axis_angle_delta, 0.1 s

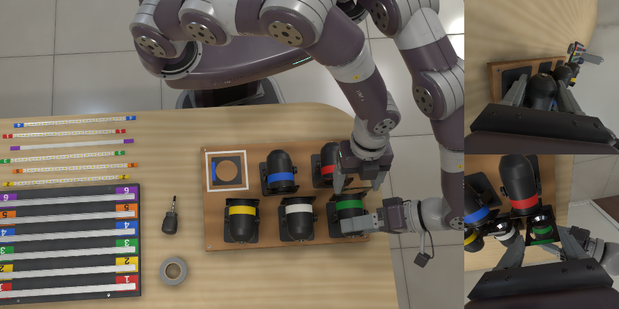R 431 94 145, 35 -9 -93, 25 97 0, 69. L 506 76 63, -20 -79 -57, -14 -56 82, 58. Base. Camera 581 -241 1203, -27 10 -96, 32 95 1

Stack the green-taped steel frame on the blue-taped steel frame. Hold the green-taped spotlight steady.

right position: 0.0 -0.1 2.3; rotation: 0.31 0.13 -0.94 0.3; gripper: 5.8
left position: 0.0 0.0 0.1; rotation: -0.14 0.80 0.58 0.1; gripper: 4.6
base: 0.0 0.0 0.0
